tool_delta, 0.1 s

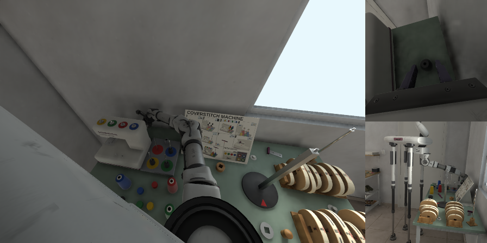R -323 705 609, -60 79 10, 18 2 98, 46. Base. Head 29 46. Camera 1479, 0 72 70, 100 0 0

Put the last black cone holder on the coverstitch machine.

R496500505500500500500 B500500500
